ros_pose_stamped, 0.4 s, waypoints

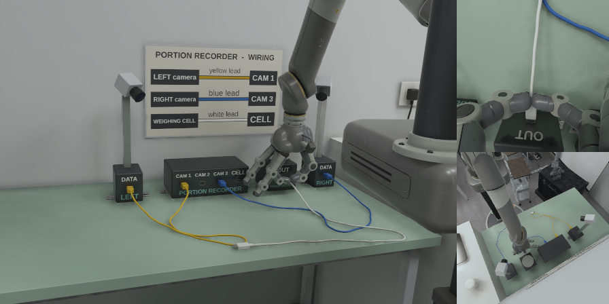R 632 87 839, 11 -4 -99, -15 99 -5, 0, tips 0 -13 158, 30 108 170, 0 8 160, -30 118 162. Camera -496 476 1225, 95 -18 -25, -17 -98 4
pose: {position: {x: 0.6321, y: 0.0867, z: 0.8392}, orientation: {x: -0.075, y: 0.995, z: -0.023, w: 0.055}}
gripper: {position: 0.0000}
thumb: {thumb_x: 0.0000, thumb_y: -0.0134, thumb_z: 0.1579}
index: {index_x: 0.0303, index_y: 0.1080, index_z: 0.1703}
middle: {middle_x: 0.0000, middle_y: 0.0079, middle_z: 0.1603}
ring: {ring_x: -0.0303, ring_y: 0.1179, ring_z: 0.1623}

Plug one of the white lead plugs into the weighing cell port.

pose: {position: {x: 0.6426, y: 0.0885, z: 0.8390}, orientation: {x: -0.102, y: 0.993, z: -0.024, w: 0.057}}
gripper: {position: 0.0004}
thumb: {thumb_x: 0.0000, thumb_y: -0.0103, thumb_z: 0.1564}
index: {index_x: 0.0303, index_y: 0.1110, index_z: 0.1682}
middle: {middle_x: 0.0000, middle_y: 0.0024, middle_z: 0.1573}
ring: {ring_x: -0.0303, ring_y: 0.1243, ring_z: 0.1572}
